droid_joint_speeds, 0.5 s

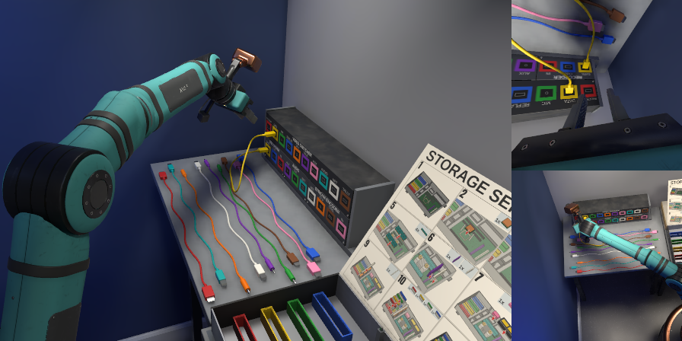R joints 0 23 70 -24 47 37, 1029 -67 171, 63 -30 -71, 44 90 2, 37. Camera -97 -401 641, 85 23 -48, 27 -96 2

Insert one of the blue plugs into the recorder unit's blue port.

[0.06, 0.03, 0.01, 0.72, -0.17, -1.10, 0.67]
